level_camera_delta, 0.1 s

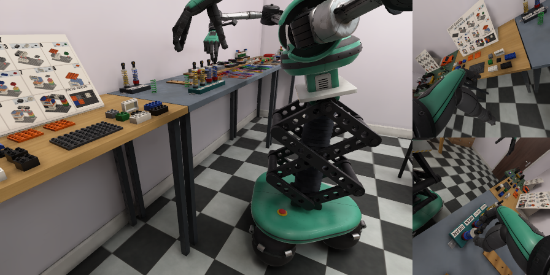R 43 107 1234, 0 100 0, -23 0 -97, 25, tips 15 27 124, 24 67 125, 6 67 125, -10 40 66, -22 39 60. L -12 21 633, 1 100 0, 100 -1 -10, 96, tips 15 12 123, 21 -106 124, 4 -106 125, -13 -107 122, -28 -104 102. Base. Camera 1042, -1 41 91, 100 3 0

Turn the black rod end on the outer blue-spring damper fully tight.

R501499500500499500499t500502500i501500500m500499500r500500500l500500500 L500500500 B500500500
